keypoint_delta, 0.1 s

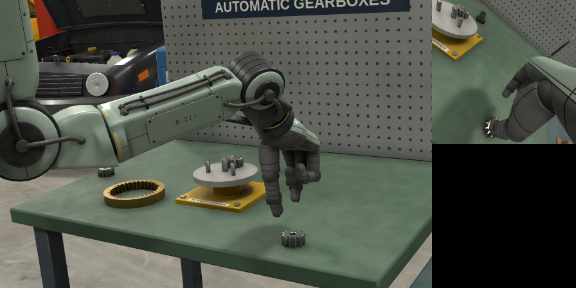R 91 382 1054, -1 100 1, 53 0 85, 32, tips 19 21 148, 20 92 150, 8 52 89, -13 48 79. Base. Camera 456, -2 25 97, 100 8 0

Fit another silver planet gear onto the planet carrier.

R506532479496500501507500493t500500500i500499500m500500500r500500500 B500500500
